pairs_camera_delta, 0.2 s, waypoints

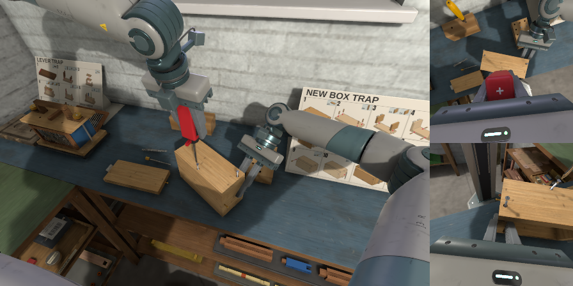R 66 148 661, -48 86 17, -69 -49 54, 19. L -54 -33 532, 14 54 83, 89 30 -35, 42. Base. Camera 636, -4 -71 -70

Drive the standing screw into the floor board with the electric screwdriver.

R: position x=+0 y=+0 z=+0 rotation rx=-0.2 ry=+0.0 rz=+0.0 grip=-19 | L: position x=+1 y=+6 z=+6 rotation rx=+0.0 ry=+0.0 rz=+0.0 grip=-10 | base forward=+0 left=+0 turn_left=+0.0
